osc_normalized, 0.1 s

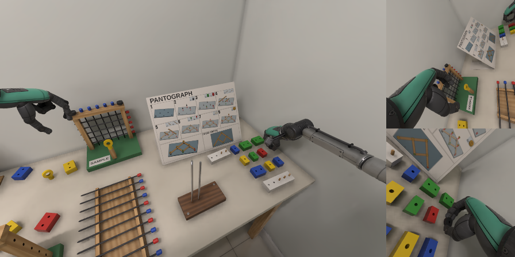R 651 -366 805, 5 -24 -97, 96 28 -2, 17, tips 15 30 124, 24 61 125, 7 64 125, -10 40 58, -21 40 53. L 500 399 1061, 14 -6 -99, -89 43 -15, 46, tips 15 -16 125, 24 -77 125, 6 -78 126, -10 -40 66, -22 -40 59. Base. Head 0 35. Camera 123 0 1354, 77 0 -64, 0 -100 0

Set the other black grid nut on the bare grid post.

[0.000, 0.002, 0.006, 0.000, 0.000, 0.000, 0.95, 0.000, 0.000, 0.000, 0.000, 0.000, 0.000, 0.000, 0.000, 0.000, 0.000, 0.006, -0.008, -0.003, 0.005, -0.012, 0.000, 0.000, 0.000, 0.000, 0.000, 0.000, 0.04, 0.000, 0.000, 0.000, 0.000, 0.000, 0.000, 0.000, 0.000, 0.000, 0.000, 0.000, 0.000, 0.000, 0.000, 0.000, 0.000, 0.000, 0.000, 0.000, 0.000]
